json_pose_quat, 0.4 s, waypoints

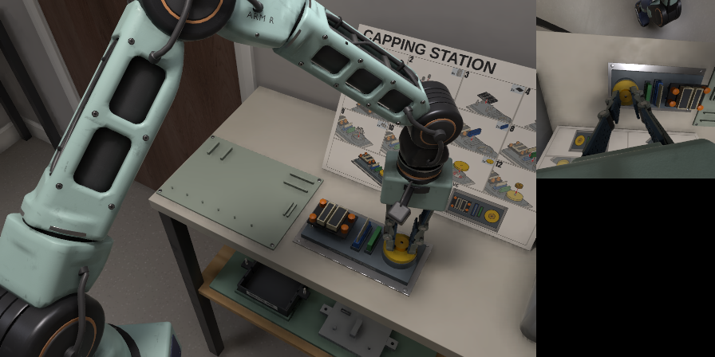R 277 -463 58, -1 0 -100, 28 96 0, 23. Base. Camera -205 -255 775, 67 1 -74, -5 -100 -6
{"arm": {"position": [0.277, -0.463, 0.058], "rotation": [0.003, -0.141, -0.990, 0.002], "gripper": 0.023}, "base": [0.000, 0.000, 0.000]}

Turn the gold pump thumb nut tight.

{"arm": {"position": [0.277, -0.464, 0.058], "rotation": [0.003, -0.156, -0.988, 0.002], "gripper": 0.034}}
